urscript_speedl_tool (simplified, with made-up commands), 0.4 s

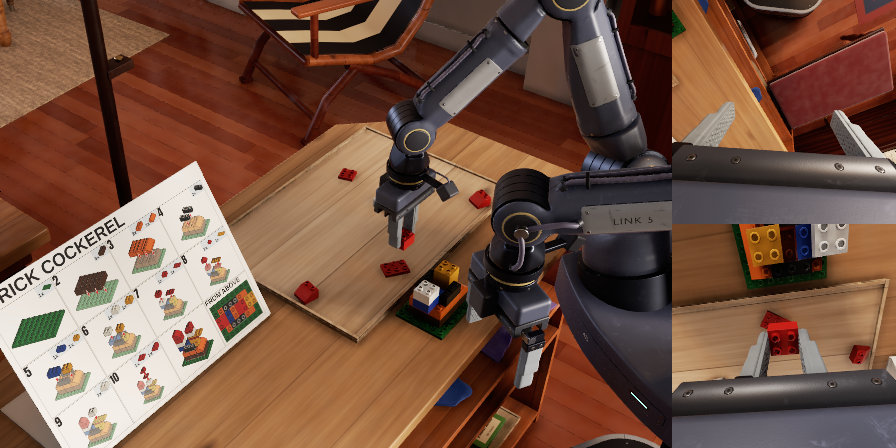R 124 969 1149, -1 100 0, -65 0 -76, 31. L 215 816 751, 0 100 0, 38 0 -92, 110. Base. Camera 1084, 1 64 77, 100 -1 0

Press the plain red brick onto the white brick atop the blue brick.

right: speedl(in_tool([0.186, 0.106, -0.008, -0.01, 0.01, -0.08]), a=5)
right: rq_move(255)
left: speedl(in_tool([0.000, 0.001, 0.000, 0.00, 0.00, 0.00]), a=5)
left: rq_move(0)
set_base([0.000, 0.000, 0.000])
